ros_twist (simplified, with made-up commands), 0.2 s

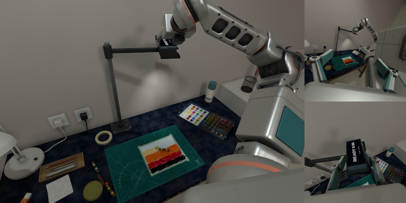R 452 -673 1286, 42 -69 -59, -86 -51 -1, 72. L 328 98 1317, 11 -98 -18, -99 -13 10, 144. Camera 252 -23 1512, 30 -72 -62, -92 -38 0

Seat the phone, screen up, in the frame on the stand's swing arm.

right_twist: {linear: {x: -0.002, y: -0.019, z: -0.006}, angular: {x: -0.01, y: 0.03, z: -0.10}}
right_gripper: {position: 0.053}
left_twist: {linear: {x: 0.000, y: 0.000, z: 0.000}, angular: {x: 0.00, y: 0.00, z: 0.00}}
left_gripper: {position: 0.144}
